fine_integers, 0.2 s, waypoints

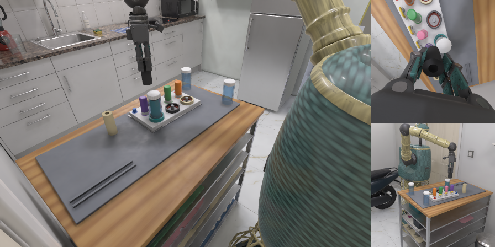R 737 -127 273, 1 1 -100, -69 73 0, 37. Base. Camera 168 403 546, 47 -65 -60, -82 -57 -2
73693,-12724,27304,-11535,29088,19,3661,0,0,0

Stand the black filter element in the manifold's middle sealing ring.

68957,-20294,23487,-11581,29118,-81,3131,-6,6,-3
